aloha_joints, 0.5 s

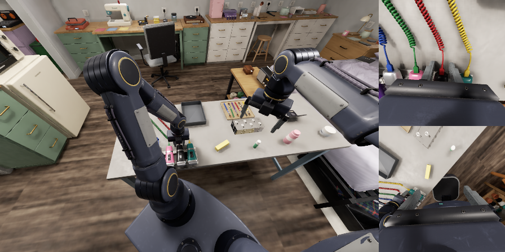R joints -35 36 8 69 -19 90 45, 444 31 1096, 0 0 -100, 0 -100 0, 110. L joints 24 16 0 132 -40 30 56, 299 322 819, 0 1 -100, 70 -71 -1, 36. Torso joints 471. Camera 32 47 1478, 49 37 -79, 60 -80 0
[0.412, 0.281, -0.002, 2.300, -0.699, 0.519, 0.973, 0.33, -0.615, 0.620, 0.140, 1.197, -0.338, 1.575, 0.779, 1.00, 0.471]

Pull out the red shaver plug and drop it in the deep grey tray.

[0.413, 0.283, -0.002, 2.299, -0.699, 0.518, 0.972, 0.22, -0.615, 0.620, 0.140, 1.197, -0.338, 1.575, 0.779, 1.00, 0.471]
